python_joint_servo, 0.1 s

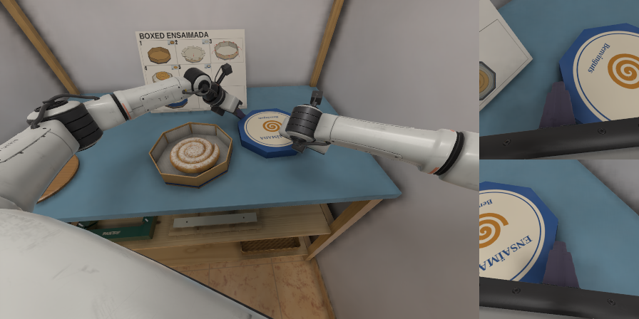R joints 88 7 -101 81 -133 78 97, 633 -20 25, 66 -13 -74, -24 -97 -4, 0. L joints 73 43 -74 73 -105 48 11, 707 237 24, 60 -30 -74, -35 -93 9, 0. Torso joints 323. Base. Camera 142 29 431, 63 25 -74, 36 -93 0
right.servo_j([1.542, 0.131, -1.761, 1.406, -2.321, 1.362, 1.691])
right.gripper.move(0.000)
left.servo_j([1.266, 0.754, -1.294, 1.279, -1.832, 0.834, 0.187])
left.gripper.move(0.000)
torso.move(0.323)
base.move(0.000, 0.000, 0.000)

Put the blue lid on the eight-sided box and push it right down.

right.servo_j([1.536, 0.124, -1.760, 1.396, -2.320, 1.345, 1.685])
left.servo_j([1.263, 0.746, -1.294, 1.275, -1.815, 0.836, 0.174])
